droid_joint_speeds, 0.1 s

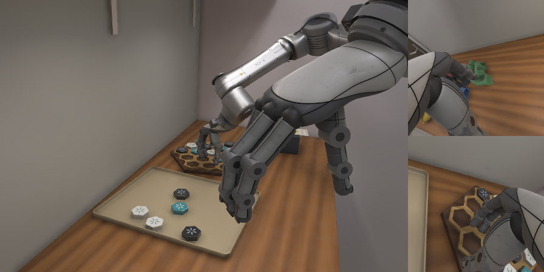R joints 18 97 -45 95 -128 62 -80, 443 -679 60, 0 -1 -100, 28 -96 1, 49, tips 13 18 134, 26 83 135, 7 83 135, -11 44 70. L joints 87 41 -64 119 61 -98 92, 613 5 351, 0 0 -100, -100 0 0, 104, tips 9 10 133, 25 -112 135, 6 -113 135, -11 -113 131. Torso joints 778. Base. Camera 793 254 514, -31 -88 -36, -95 32 4

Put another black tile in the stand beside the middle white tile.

[0.30, -0.31, 0.05, 0.06, -0.17, 0.17, -0.33, 0.53, 0.000, 0.000, 0.000, 0.000, 0.000, 0.000, 0.000, 0.000, 0.000, 0.000, 0.000, 0.000, 0.00, 0.00, 0.00, 0.01, 0.00, 0.00, 0.00, 0.00, 0.000, 0.000, 0.000, 0.000, 0.000, 0.000, 0.000, 0.000, 0.000, 0.000, 0.000, 0.000, 0.000, 0.000, 0.000, 0.00]
